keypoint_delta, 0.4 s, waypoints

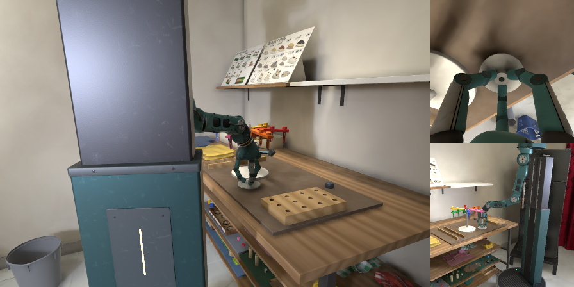R 121 359 930, 1 100 1, -79 1 -61, 21, tips 0 -20 151, 16 9 151, -15 9 150. Base. Camera 401, -1 21 98, 100 3 0

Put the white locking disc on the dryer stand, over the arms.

R494418475490500491512500512t500515492i483489489m516490490 B500500500
